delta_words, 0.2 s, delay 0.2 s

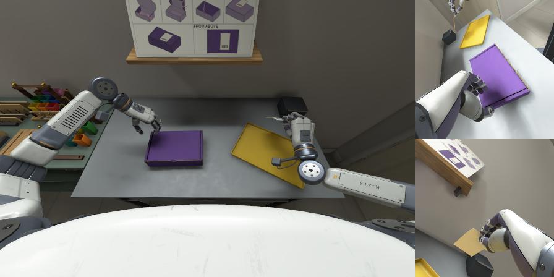R 315 433 366, 3 50 86, 0 -86 50, 0, tips 15 41 123, 21 51 125, 4 51 125, -11 45 120, -28 49 109. L -260 495 352, -14 99 -10, -99 -15 -9, 40, tips 15 -19 125, 21 -74 125, 4 -74 125, -12 -74 121, -28 -77 109. Base. Head 0 57. Camera 1427, 0 84 54, 100 0 0

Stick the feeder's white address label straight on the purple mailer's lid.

R left 92 up 3 near 5 ccw 1t500516493i499490496m501494497r500500500l500501500 L right 1 down 1 tipaway 0 close 1t500500500i500500500m500501500r500500500l500500500 B500500500
